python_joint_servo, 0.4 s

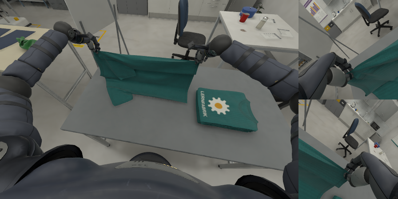R joints 77 39 -78 89 44 -66 57, 683 -187 1064, 14 0 -99, 99 -2 14, 1, tips 16 42 123, 20 59 126, 4 57 125, -12 51 122, -27 53 109. L joints 64 54 -54 69 64 -54 9, 698 437 1062, 13 0 -99, -99 2 -13, 1, tips 18 -42 123, 24 -58 125, 5 -58 127, -13 -51 122, -27 -52 109. Torso joints 782. Base. Head 8 57. Camera 119 10 1480, 53 8 -84, 15 -99 0
right.servo_j([1.351, 0.684, -1.369, 1.554, 0.766, -1.146, 0.993])
right.gripper.move(0.001)
right.move_thumb(0.016, 0.042, 0.123)
right.move_index(0.020, 0.059, 0.126)
right.move_middle(0.004, 0.057, 0.125)
right.move_ring(-0.012, 0.051, 0.122)
right.move_little(-0.027, 0.053, 0.109)
left.servo_j([1.121, 0.944, -0.935, 1.205, 1.115, -0.942, 0.160])
left.gripper.move(0.001)
left.move_thumb(0.018, -0.042, 0.123)
left.move_index(0.024, -0.058, 0.125)
left.move_middle(0.005, -0.058, 0.127)
left.move_ring(-0.013, -0.051, 0.122)
left.move_little(-0.027, -0.052, 0.109)
torso.move(0.782)
base.move(0.000, 0.000, 0.000)
head.move(0.148, 1.001)

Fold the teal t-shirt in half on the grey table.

right.servo_j([1.381, 0.602, -1.352, 1.375, 0.831, -1.118, 0.882])
right.gripper.move(0.000)
right.move_thumb(0.019, 0.069, 0.109)
right.move_index(0.020, 0.039, 0.118)
right.move_middle(0.004, 0.048, 0.121)
right.move_ring(-0.012, 0.052, 0.122)
left.servo_j([1.210, 0.814, -0.938, 0.983, 1.127, -0.973, 0.041])
left.gripper.move(0.000)
left.move_thumb(0.019, -0.070, 0.108)
left.move_index(0.020, -0.039, 0.118)
left.move_middle(0.005, -0.047, 0.121)
